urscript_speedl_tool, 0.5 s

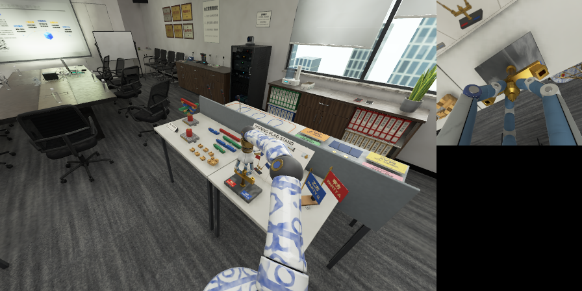R 151 661 686, 1 100 1, -35 1 -94, 21, tips 0 -14 146, 18 11 146, -18 11 146. Base. Camera 799, 0 58 82, 100 0 0

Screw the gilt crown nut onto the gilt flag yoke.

speedl(in_tool([-0.001, -0.001, 0.015, 0.00, 0.00, 0.00]), a=5)
rq_move(243)
set_thumb([0.000, 0.000, 0.000])
set_index([0.000, 0.000, 0.000])
set_middle([0.000, 0.000, 0.000])
set_base([0.000, 0.000, 0.000])
